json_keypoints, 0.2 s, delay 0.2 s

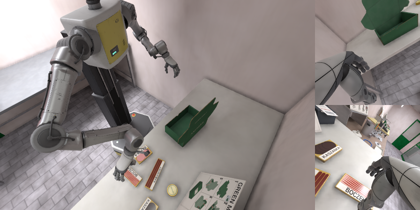R 384 -515 875, -1 -1 -100, -30 -96 1, 83, tips 11 1 134, 25 100 135, 7 100 135, -11 101 131. L 371 273 961, 0 0 -100, -97 26 0, 69, tips 12 -8 134, 25 -93 135, 7 -94 136, -11 -94 131. Base. Camera 655 -650 1723, -27 58 -77, 93 37 -5
{"right": {"points": [384.6, -514.0, 995.1, 399.0, -466.2, 874.5, 368.7, -564.3, 875.8], "thumb": [10.5, 1.5, 134.2], "index": [25.0, 100.5, 135.5], "middle": [6.5, 100.4, 135.3], "ring": [-11.2, 101.5, 130.9]}, "left": {"points": [371.2, 273.0, 1081.3, 327.8, 284.7, 961.4, 413.8, 261.8, 961.2], "thumb": [11.7, -8.3, 133.7], "index": [24.6, -93.1, 135.2], "middle": [6.6, -93.8, 135.7], "ring": [-11.5, -94.3, 131.2]}, "base": [0.0, 0.0, 0.000]}

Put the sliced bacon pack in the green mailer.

{"right": {"points": [381.8, -518.7, 948.9, 396.4, -471.6, 828.0, 366.0, -569.8, 829.8], "thumb": [10.8, 1.5, 134.3], "index": [25.0, 101.0, 135.4], "middle": [6.5, 100.9, 135.3], "ring": [-11.1, 101.6, 130.9]}, "left": {"points": [371.1, 273.1, 1081.3, 327.6, 284.7, 961.5, 414.1, 261.8, 961.2], "thumb": [11.7, -7.7, 133.7], "index": [24.6, -92.5, 134.9], "middle": [6.6, -93.9, 135.7], "ring": [-11.5, -94.7, 131.2]}}
